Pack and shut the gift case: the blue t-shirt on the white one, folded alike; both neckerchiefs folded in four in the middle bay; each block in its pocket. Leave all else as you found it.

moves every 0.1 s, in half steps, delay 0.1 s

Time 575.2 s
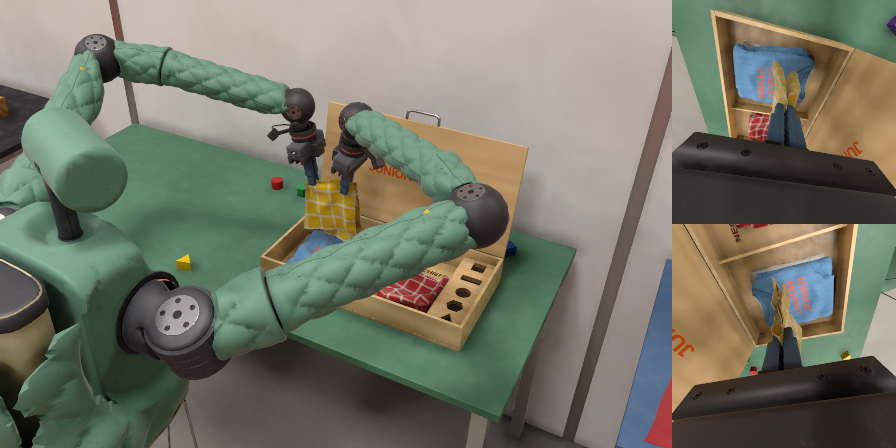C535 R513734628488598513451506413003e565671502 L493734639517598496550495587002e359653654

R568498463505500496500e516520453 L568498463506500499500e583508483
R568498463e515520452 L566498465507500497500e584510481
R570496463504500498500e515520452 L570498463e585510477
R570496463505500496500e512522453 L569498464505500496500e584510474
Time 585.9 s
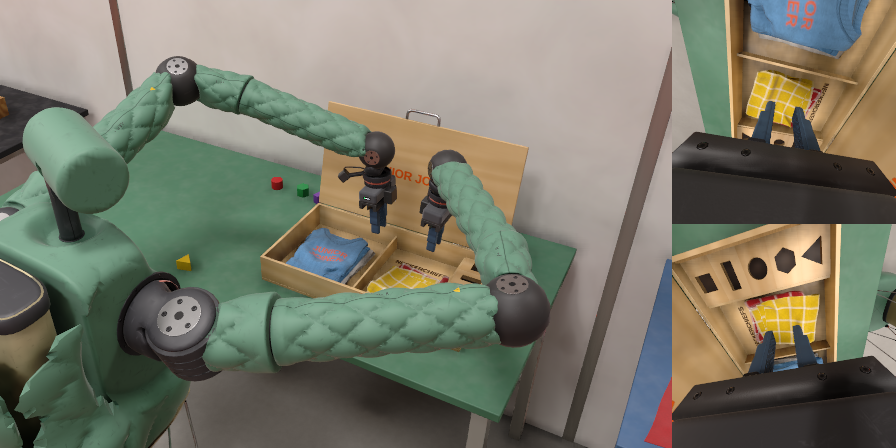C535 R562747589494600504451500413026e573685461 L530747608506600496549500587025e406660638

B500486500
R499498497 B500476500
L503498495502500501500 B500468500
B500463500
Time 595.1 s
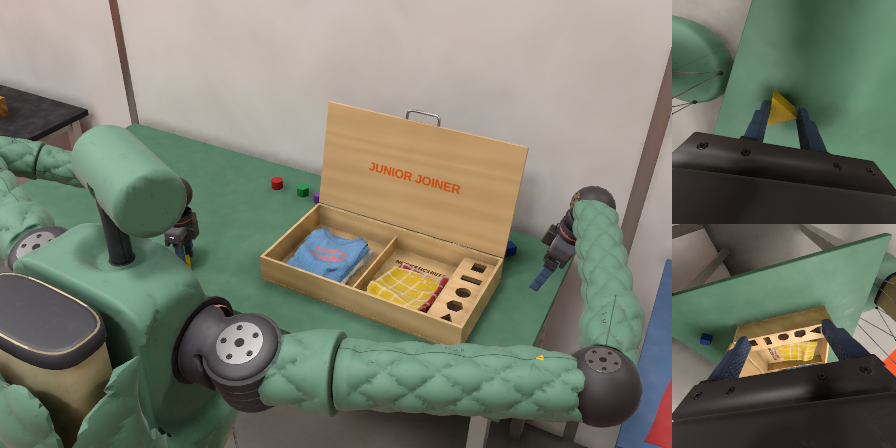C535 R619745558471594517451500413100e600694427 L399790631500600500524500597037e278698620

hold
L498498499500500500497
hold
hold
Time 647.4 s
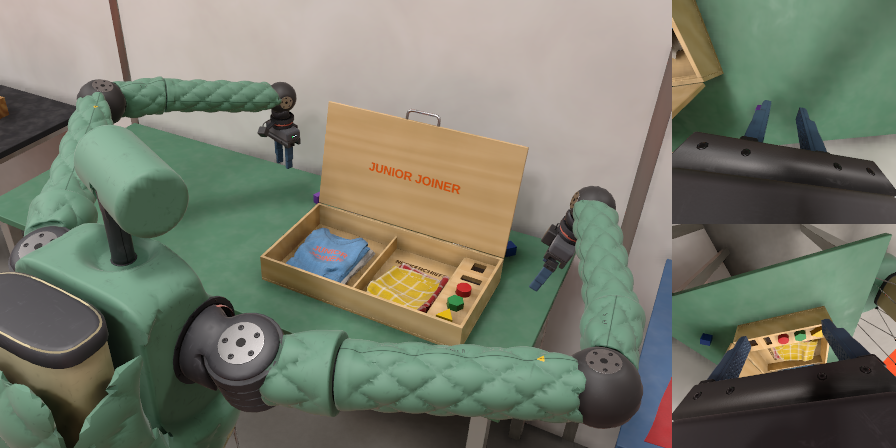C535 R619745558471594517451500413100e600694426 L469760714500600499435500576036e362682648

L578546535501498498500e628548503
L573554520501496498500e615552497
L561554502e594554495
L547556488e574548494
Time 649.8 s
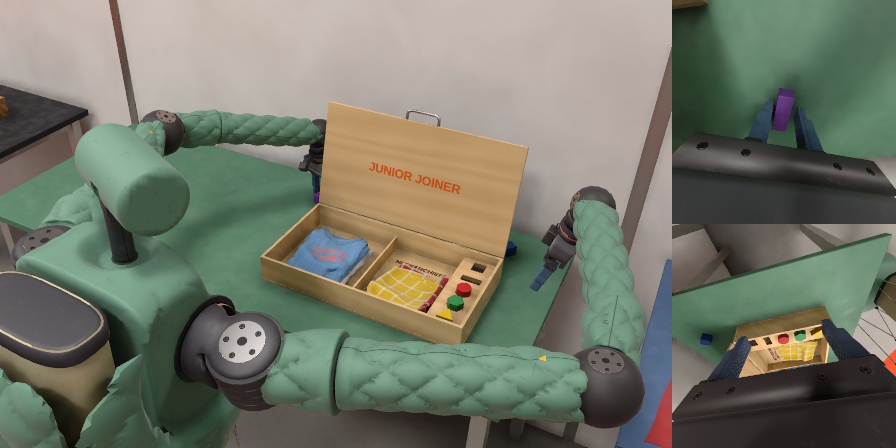C535 R619745558471594517451500413100e600693426 L490790717500600500433500575027e388700648

L497498498501500498497
hold
L496496499500500500497
hold
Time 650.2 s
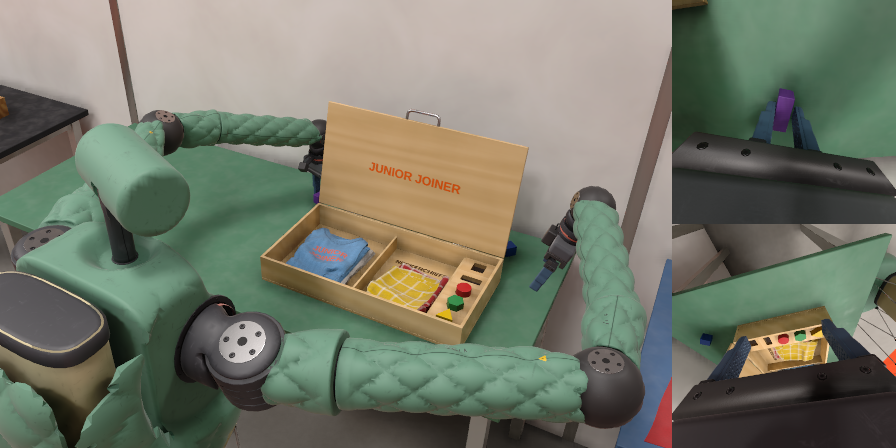C535 R619745558471594517451500413100e600693426 L490790717500600500433500575021e388700648

L498496499500500500497
hold
L497498501500500500497
hold
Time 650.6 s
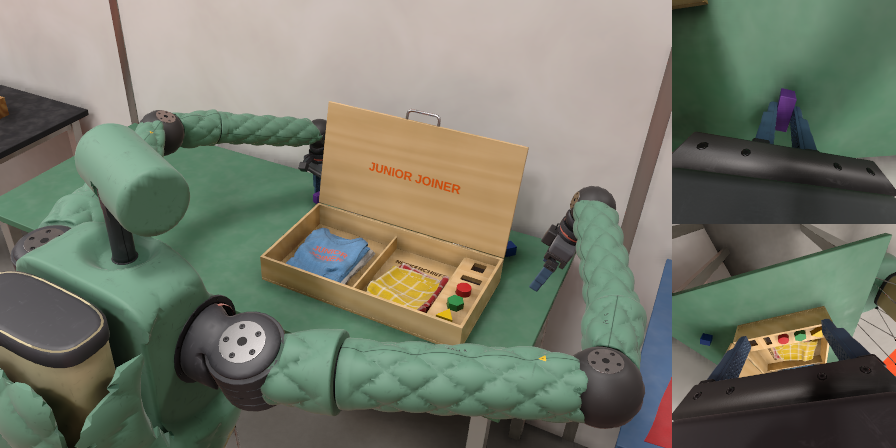C535 R619745558471594517451500413100e600693426 L491790717500600500433500575019e388700648

L497498498
hold
hold
hold
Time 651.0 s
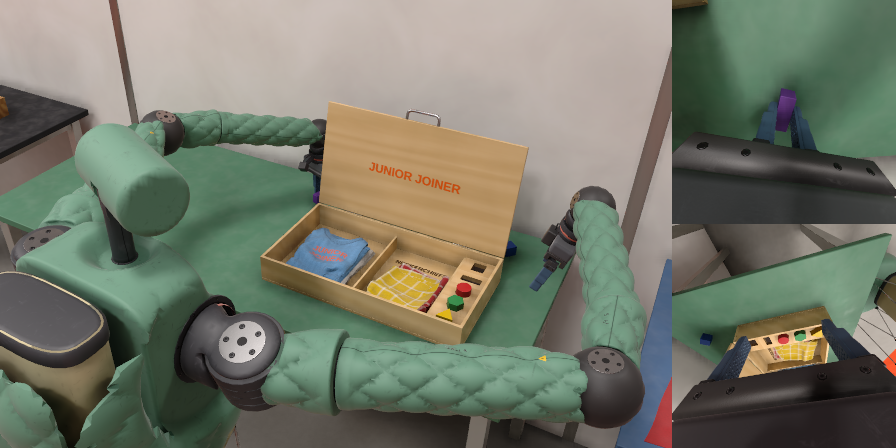C535 R619745558471594517451500413100e600693426 L490790717500600500433500575019e388700648

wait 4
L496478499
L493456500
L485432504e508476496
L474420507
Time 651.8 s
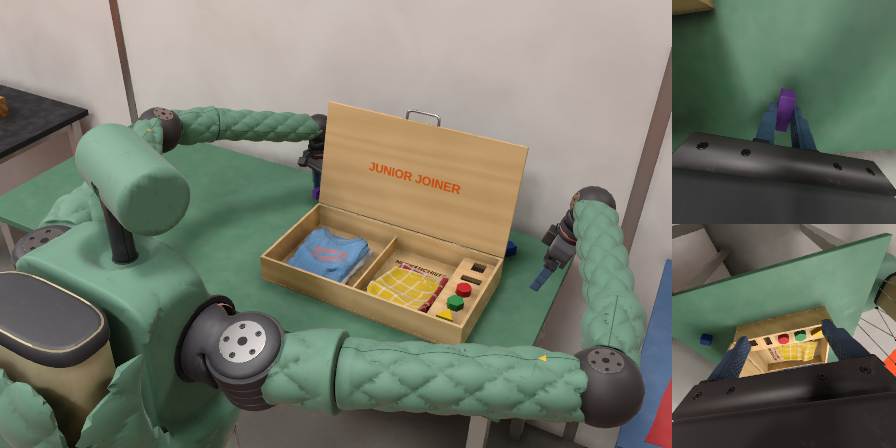C535 R619745558471594517451500413100e599693426 L489783718500600500433500575019e386696648

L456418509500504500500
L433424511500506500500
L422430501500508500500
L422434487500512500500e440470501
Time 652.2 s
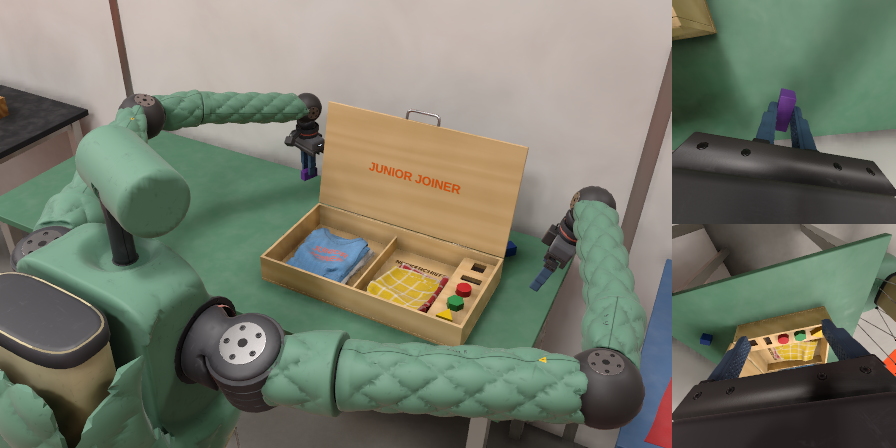C535 R619745558471594517451500413100e599694426 L477767719500600500436500577019e372687649

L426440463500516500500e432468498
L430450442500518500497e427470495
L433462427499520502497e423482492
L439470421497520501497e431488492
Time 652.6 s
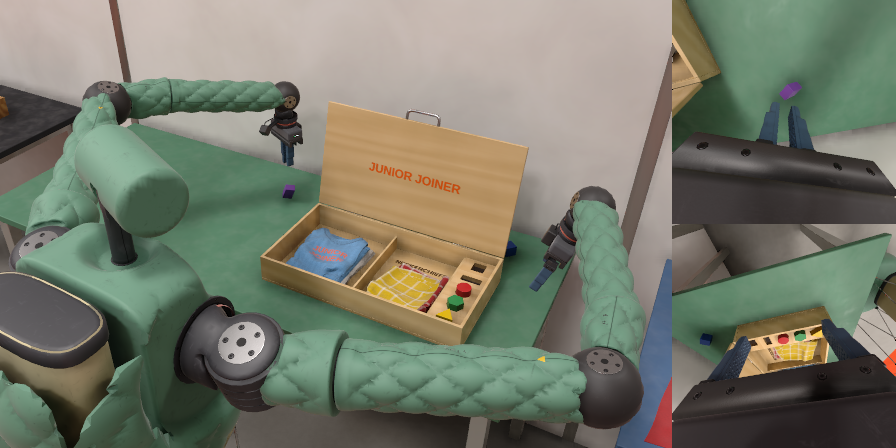C535 R619745558471594517451500413100e599694426 L463756708500600501447499585013e352679647

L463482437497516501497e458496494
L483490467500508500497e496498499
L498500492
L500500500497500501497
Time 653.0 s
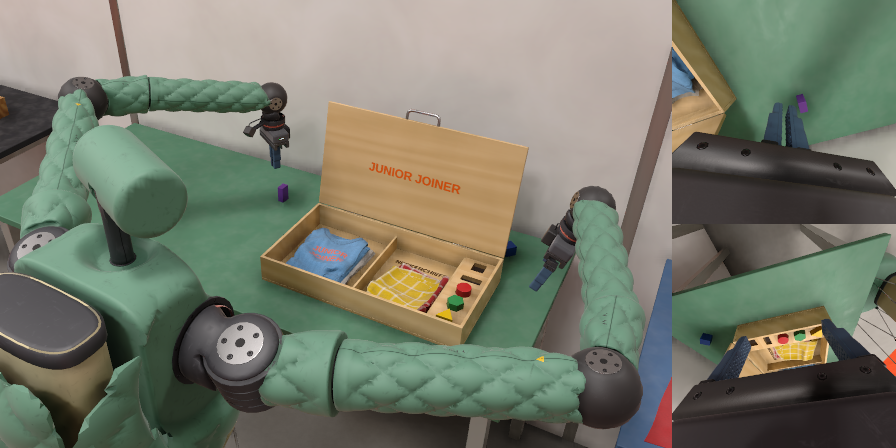C535 R619745558471594517451500413100e600694426 L458754700500600501453499588007e344677645

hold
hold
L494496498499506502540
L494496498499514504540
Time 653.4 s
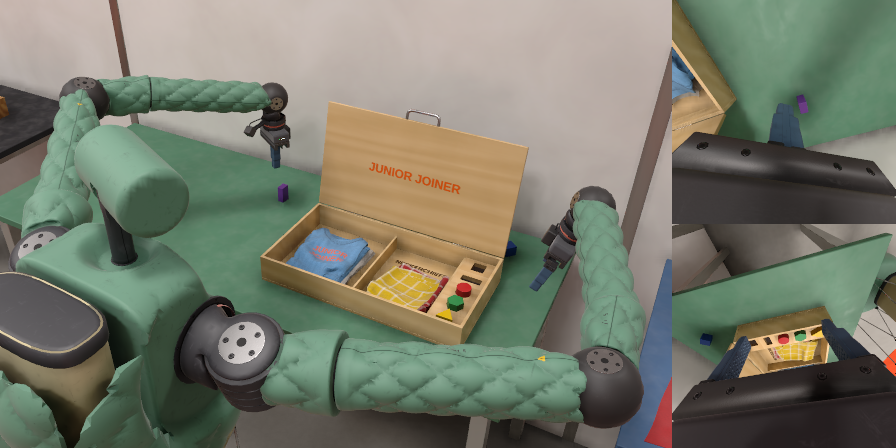C535 R619745558471594517451500413100e600694426 L458754700499600499455500589000e344677645

L494498498501522506540
L494500498500528507534
L492500497501532510500
L492500497499534512500e534500503
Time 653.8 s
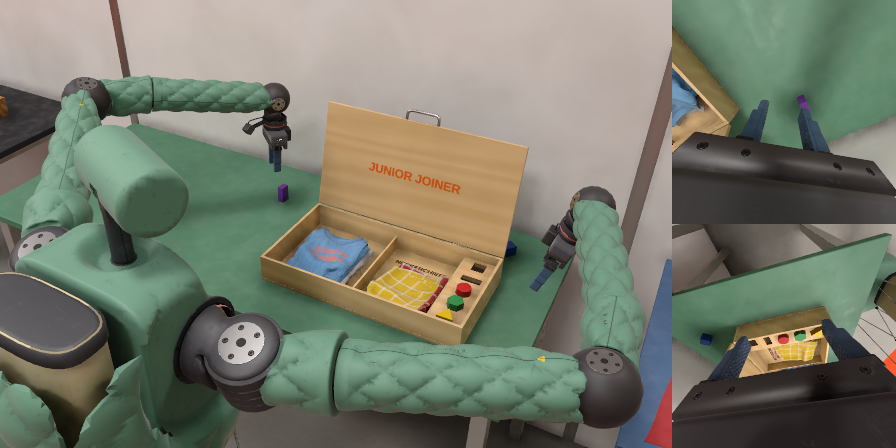C535 R619745558471594517451500413100e600694426 L457755699492600501476498597042e346677646

L491502496499536512500e534500503
L489502498499536512500e531504504
L489502498501534510500e528506504
L491502499501534510500e528506504
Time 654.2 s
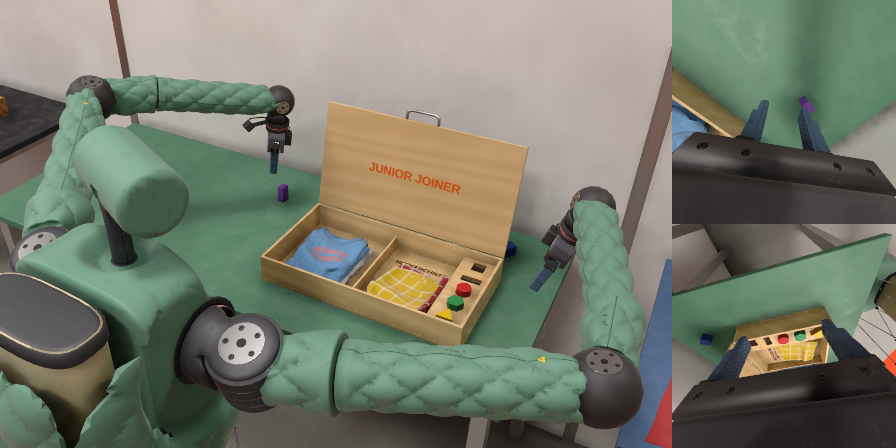C535 R619745558471594517451500413100e600694426 L455756699485599503503497600042e349676646

L491502499499534512500e527506503
L491502499498536511500e528506504
L491504499499536512500e527506503
L491504499501534510500e525502502
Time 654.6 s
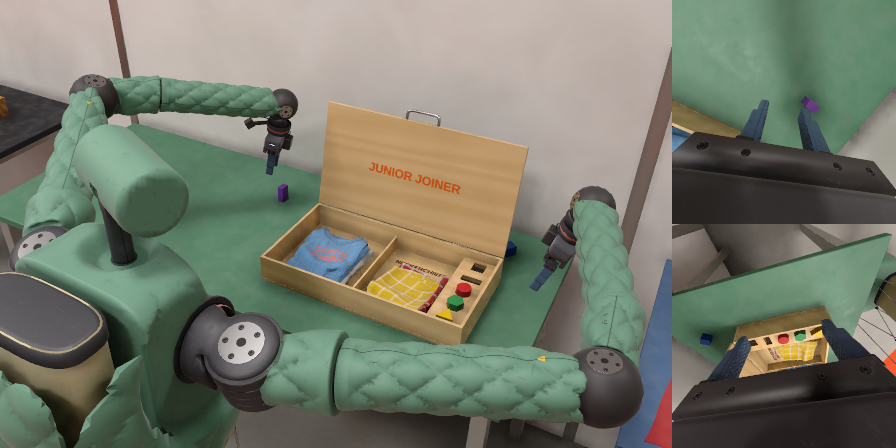C535 R619745558471594517451500413100e600694426 L454757699478597508529499596042e351675646

L491504499503534509500
L491504499508534510500
L491506499509534511500
L491506499511534509500
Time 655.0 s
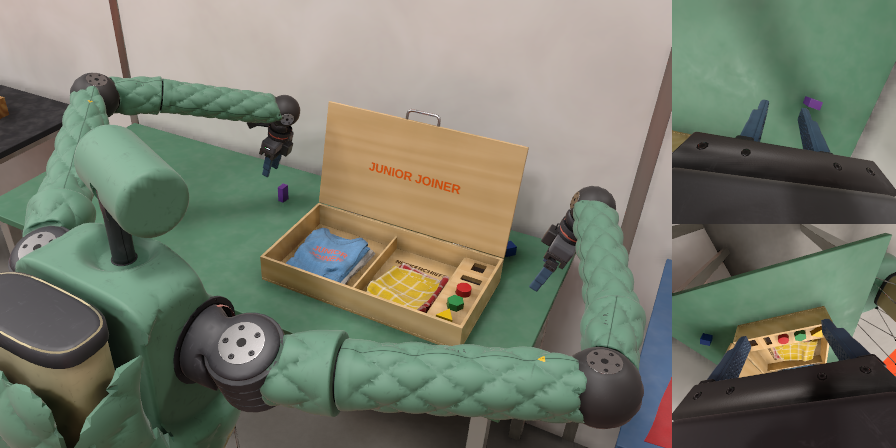C535 R619745558471594517451500413100e600694426 L453758699474595517549498587042e351674646

L491506499511534509500
L491508499511534509500e510496499
L492510497512532508500
L493510496513532509500
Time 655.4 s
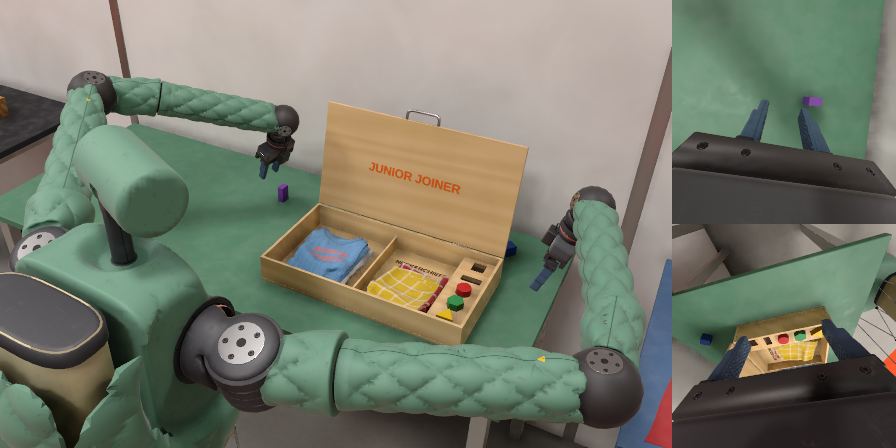C535 R619745558471594517451500413100e600694426 L452761699474591533572495569042e350672645

L494510498512534510500
L494510498511534509500
L494512498511534509500
L494512498512534508500
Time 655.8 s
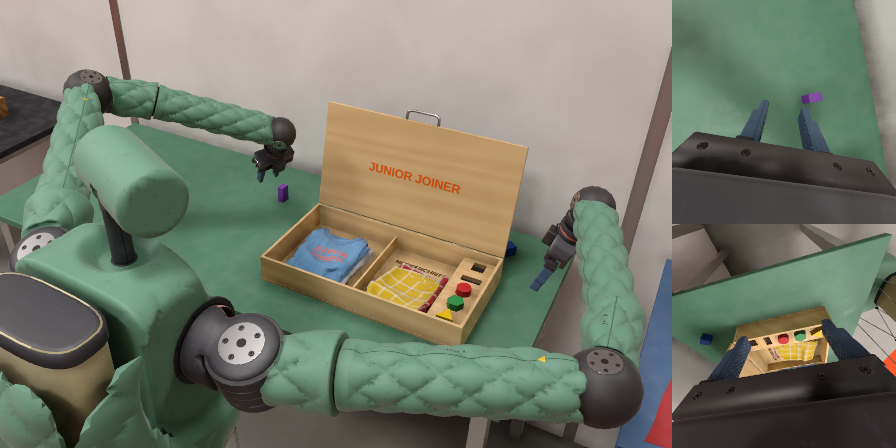C535 R619745558471594517451500413100e600694426 L451764699478585547587496548042e347672645

L496514499512534508500e497520505
L494512501511530509500e493532507
L497508501506520506500e500528507
hold
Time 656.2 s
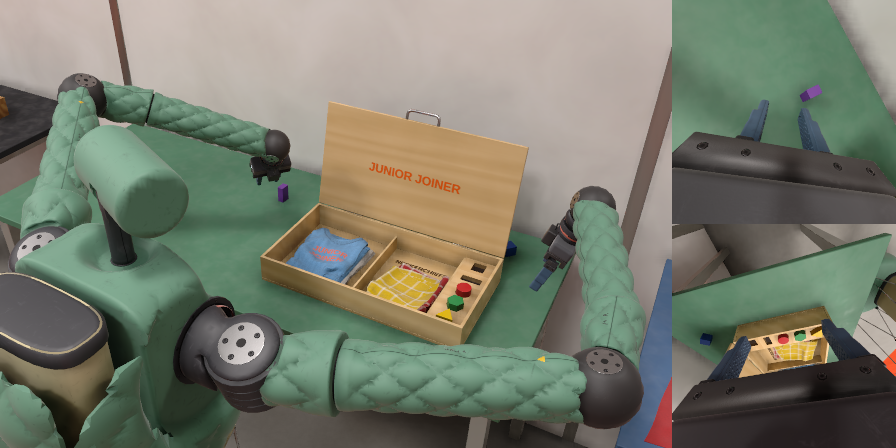C535 R619745558471594517451500413100e600694426 L451766699482582555595499532042e344675645

hold
hold
L497504501506514502500
L498510503511528505500
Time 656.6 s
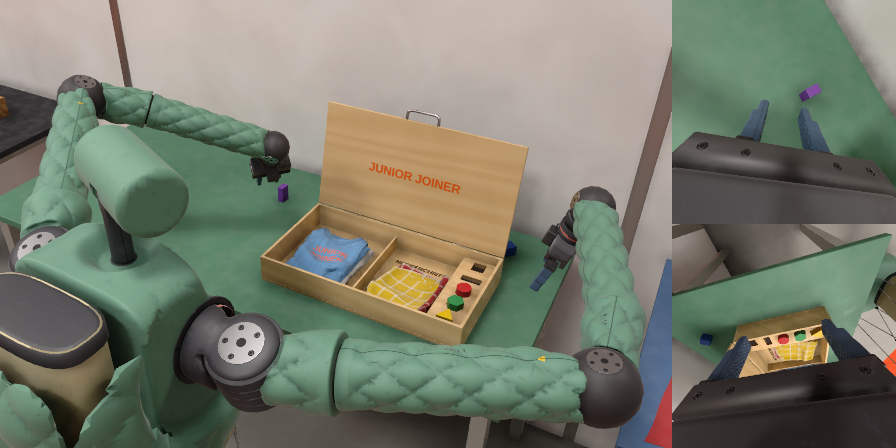C535 R619745558471594517451500413100e600694426 L451767699486580559597499525042e343676645

R496496499 L497514505515532503500
L498516506516532498500e476534503
L500518507517532497500e468552505
L500518507517534497500e467546502
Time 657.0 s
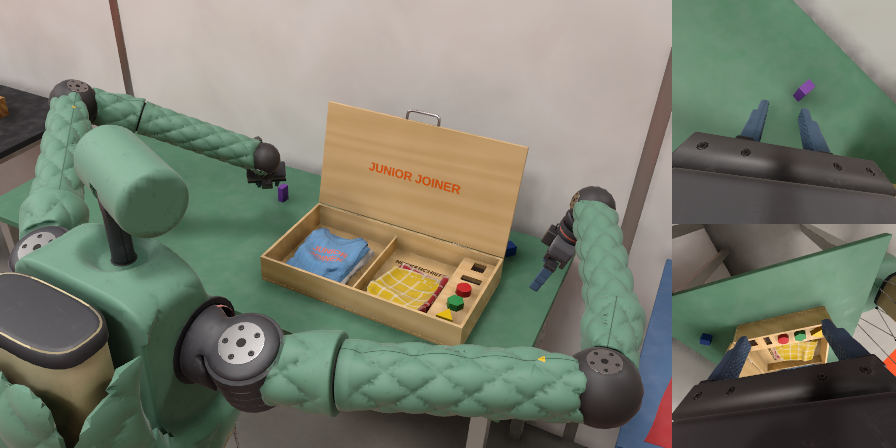C535 R619745558471594517451500413100e600694426 L451770700499573568600498504042e335681645

L502516508517534497500
L502516508517534497500
L501518510518532495500
L501520510518532495500
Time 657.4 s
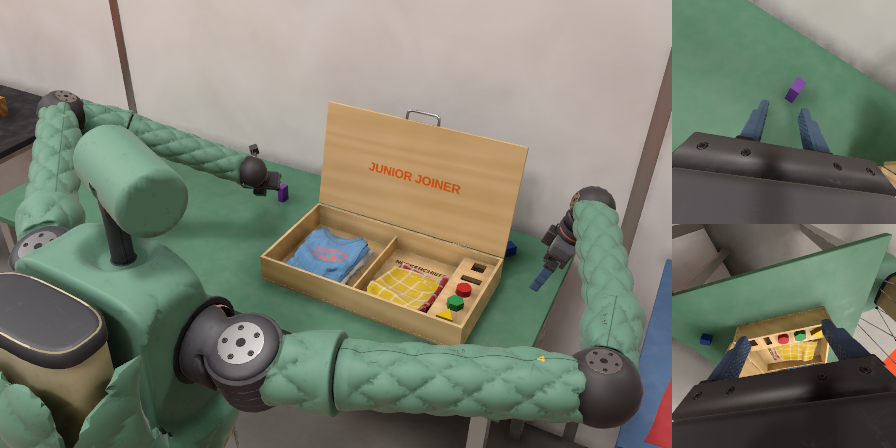C535 R619745558471594517451500413100e600694426 L452775702518564575598497479042e327687644

L502520511517532497500e472544498
L502520511517534497500e471556497
L499518512514530497500e472546496
L499514509512526496500
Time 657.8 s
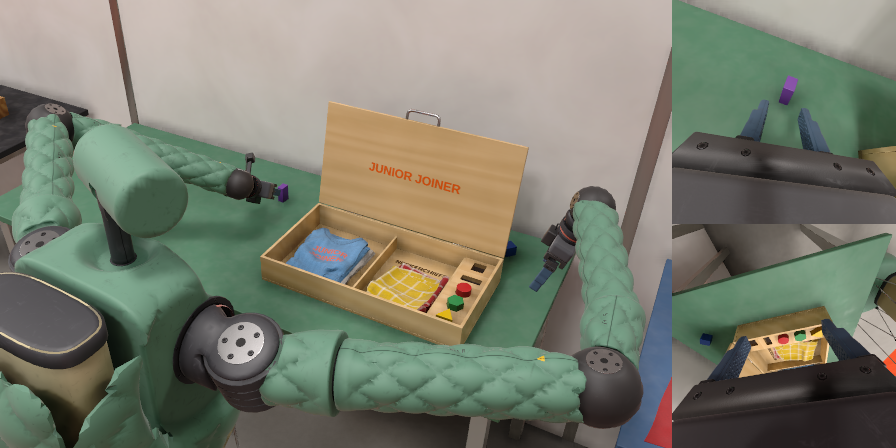C535 R619745558471594517451500413100e600694426 L453779705537555575590499456042e319696642

L501510506509520497500
L501508503507512497500
L503506507503506499500
L504508512
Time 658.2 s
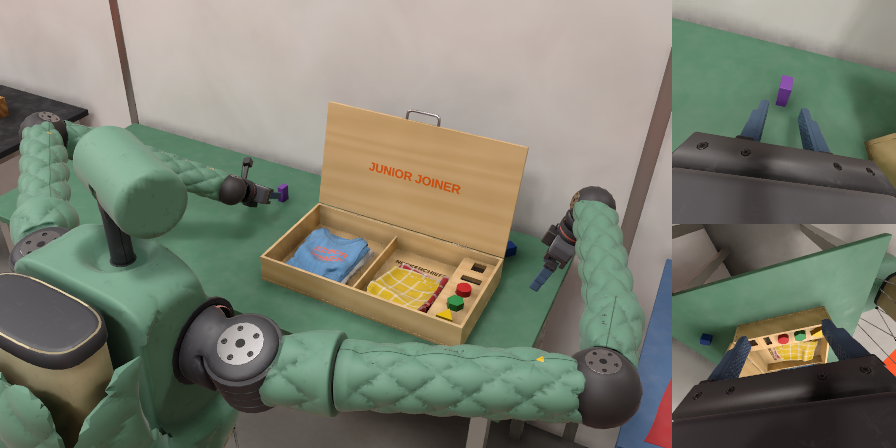C535 R619745558471594517451500413100e600694426 L454782706546550573585500447042e316699641

L508510520
L511514524
L514514526
L517514525
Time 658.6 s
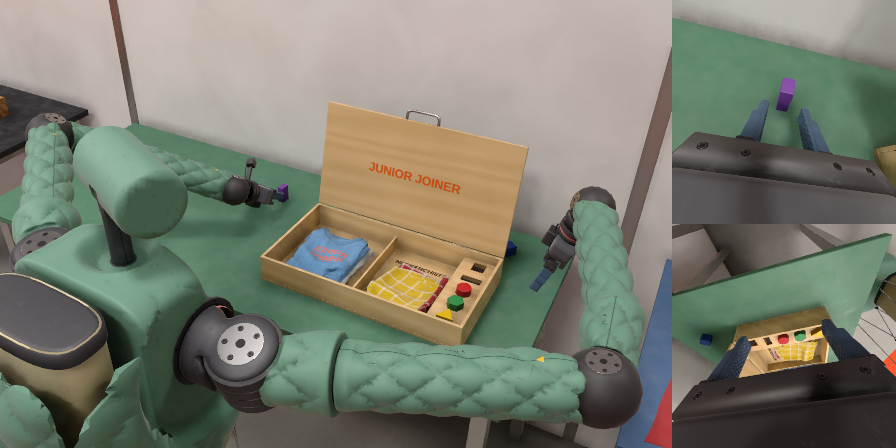C535 R619745558471594517451500413100e600694426 L456785711546551573585500447042e321701643

L515516524
L513514523
L509508518
L505504511
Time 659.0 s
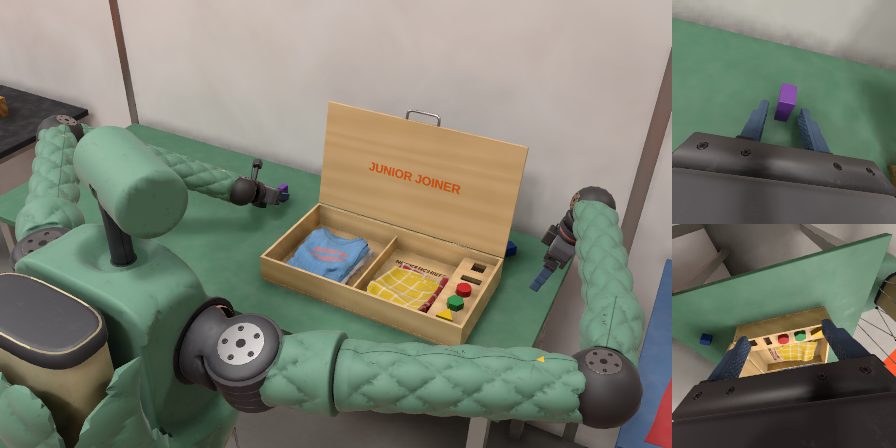C535 R619745558471594517451500413100e600694426 L460788716546551573585500447042e326703645

L499502504
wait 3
L498498499
hold
L498500499
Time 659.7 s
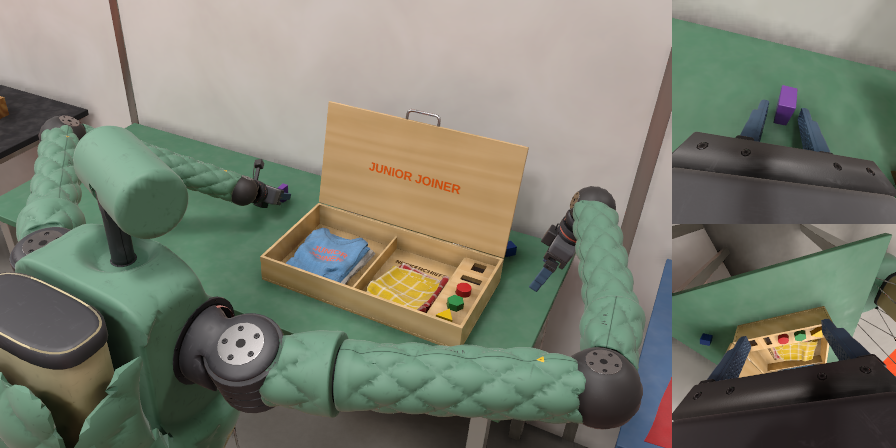C535 R619745558471594517451500413100e600694426 L460789717546551573585500447042e326703645

hold
hold
hold
L498496499501500498493
hold
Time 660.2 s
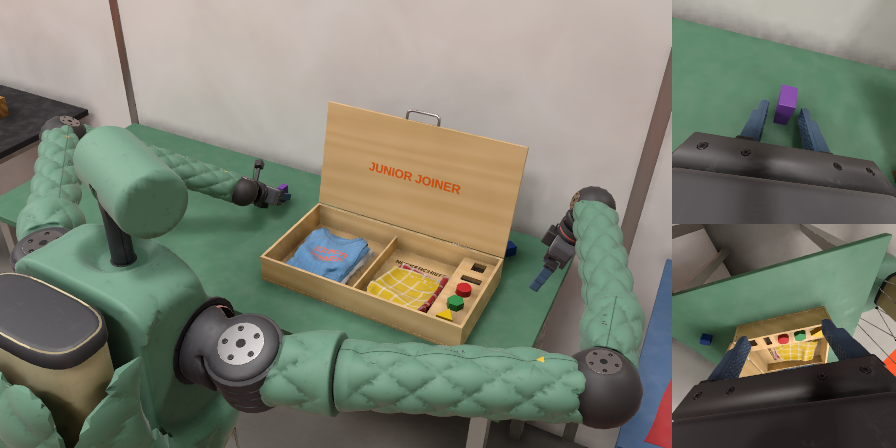C535 R619745558471594517451500413100e600694426 L460789717546550573585500447042e326703645

L496498499500500500500
L497498501500500500493
hold
L498498499500500500493
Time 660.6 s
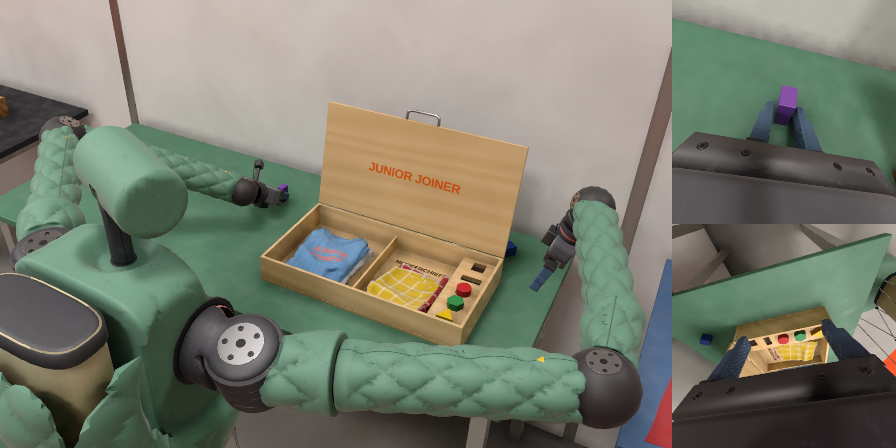C535 R619745558471594517451500413100e600694426 L460789717546550573585500447028e326703645

hold
L497496498500500500493
hold
hold
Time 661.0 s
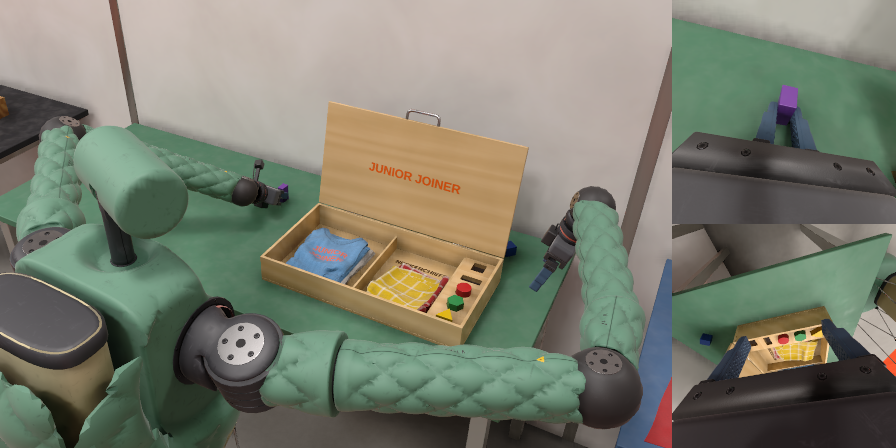C535 R619745558471594517451500413100e600694426 L460789717546550573585500447019e326703645

hold
L498498499500500500493
L498498499500500500504
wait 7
L496480499
L494462498e504480501
L491444492e501464498
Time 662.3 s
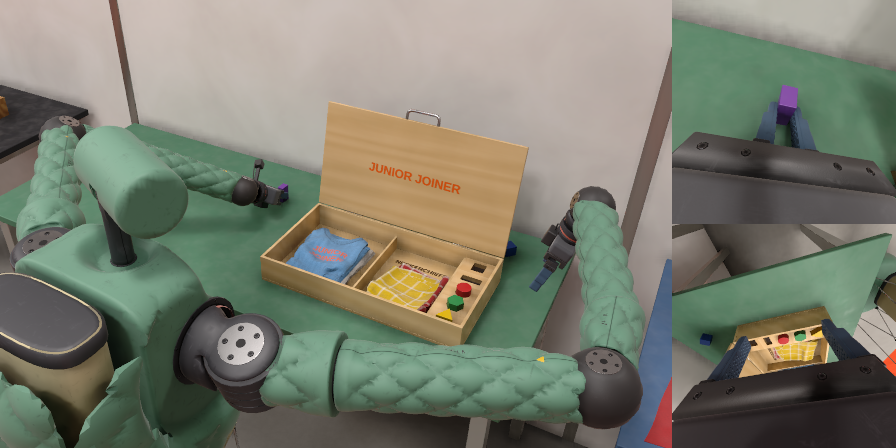C535 R619745558471594517451500413100e600694426 L460786717546550573585500447019e325701645

L489432488497496501500e499458497
L486440486491488503500
L483452482483480508500
L480456472479476510500
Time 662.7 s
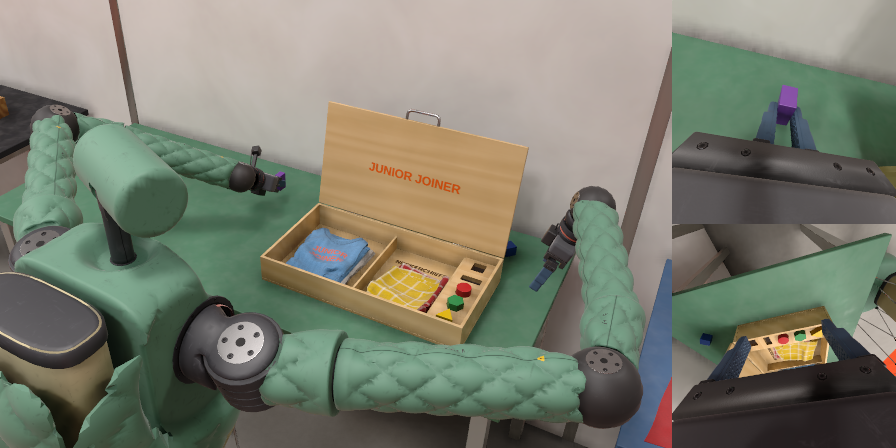C535 R619745558471594517451500413100e600694426 L457774714539556573589499454019e324691643

L477452466479476510500
L476450460480476508500
L475452457478474507500
L477458458478474507500e523460498
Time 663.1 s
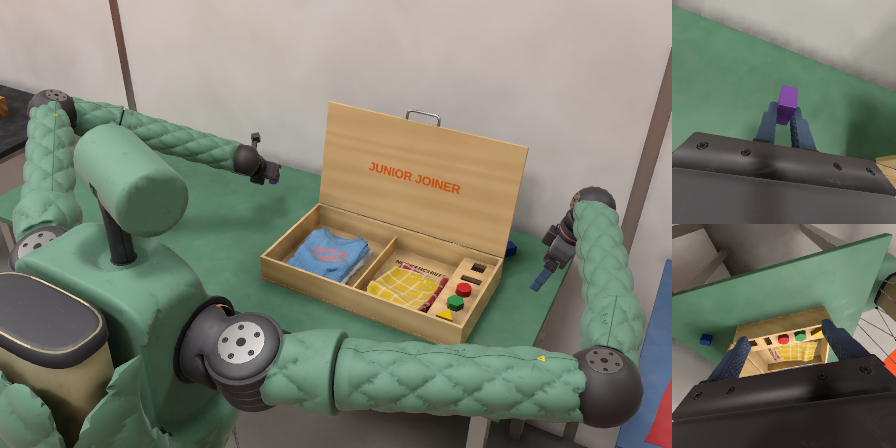C535 R619745558471594517451500413100e600694426 L453764706522569569596499471019e324681642

L480464458478476507500
L486472460481476504500
L490476460480474501500
L497478457479474498500
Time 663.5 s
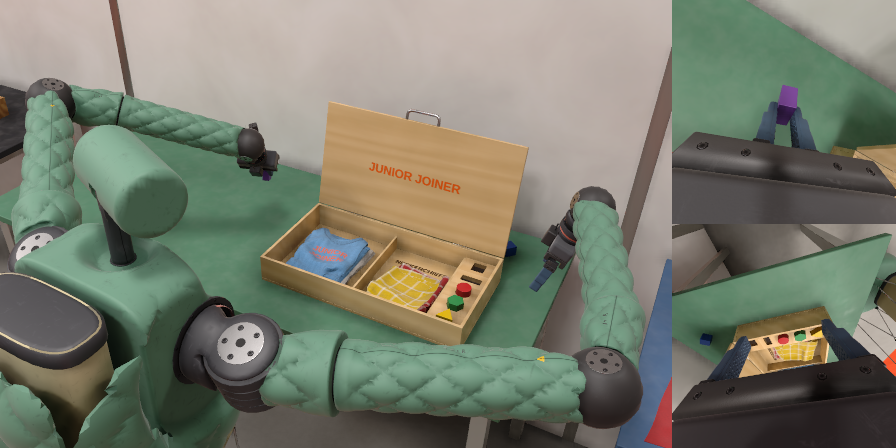C535 R619745558471594517451500413100e600694426 L450758698510578562599499487019e327675641

L501478451479474498500
L506480444479474498500
L511480443479474498500e542484506
L514482442479474498500
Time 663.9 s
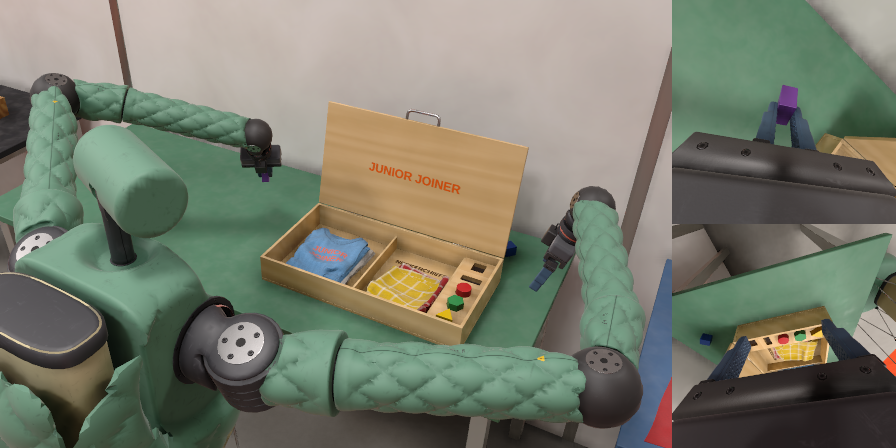C535 R619745558471594517451500413100e600694426 L452754687500586550600497506019e331671641

L518480440479474498500
L523484443479474498500
L525488447478474497500
L530490451478476497500e554498509
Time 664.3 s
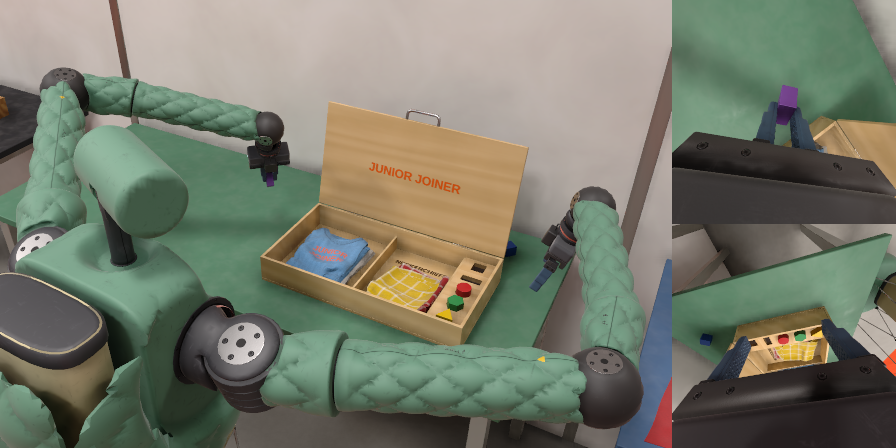C535 R619745558471594517451500413100e600694426 L458751674492594533596498528019e339670643

L535492454481476497500
L549490451480476494500
L558494449481476490500
L566494448483476486500e561512509
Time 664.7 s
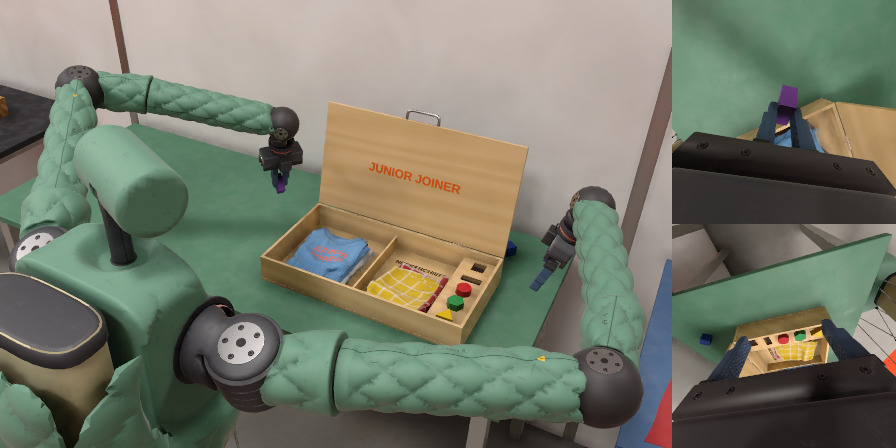C535 R619745558471594517451500413100e600694426 L466750665491598519590500543019e348670644

L571496444483478486500e567510508
L574494443483478489500e569514508
L575494444483480489500e569518508
L577496445484480487500e570518506
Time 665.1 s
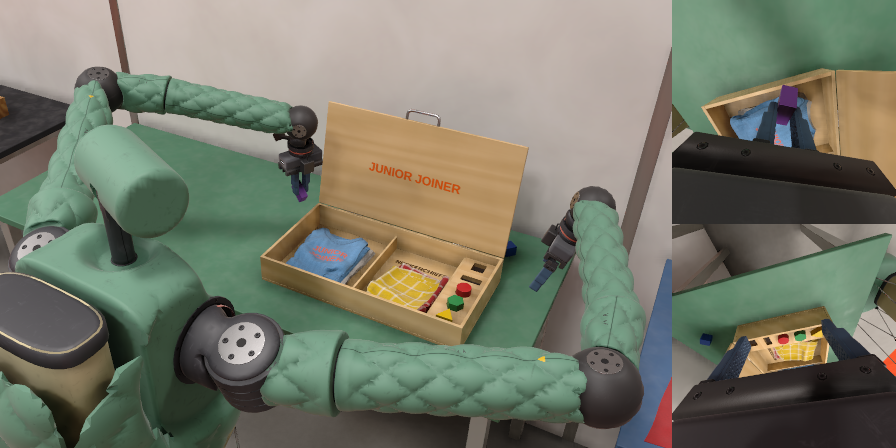C535 R619745558471594517451500413100e600694426 L485749651499600505580499560019e360671645

L570496448486482488500e564518504
L541496467491488492500e544516503
L512496489
hold
